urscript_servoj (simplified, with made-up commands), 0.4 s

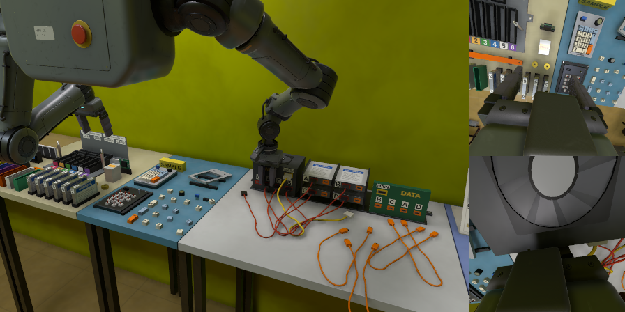R joints 51 34 -79 71 -62 -28 117, 503 -231 56, 9 1 -100, 0 -100 -1, 29. L joints -23 1 11 137 38 -102 -46, 305 350 223, 26 0 -97, 0 -100 0, 94. Torso joints 608. Base. Camera -579 -568 593, 85 37 -36, 40 -92 1
right: servoj([0.8938, 0.5905, -1.3850, 1.2450, -1.0751, -0.4807, 2.0411])
right: rq_move(176)
left: servoj([-0.4017, 0.0161, 0.1906, 2.3902, 0.6714, -1.7839, -0.8057])
left: rq_move(0)
set_torso([0.608])
set_base([0.000, 0.000, 0.0000])

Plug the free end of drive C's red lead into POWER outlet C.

right: servoj([0.9118, 0.6078, -1.4356, 1.3563, -1.0693, -0.4996, 1.9955])
set_base([0.000, 0.000, -0.0001])
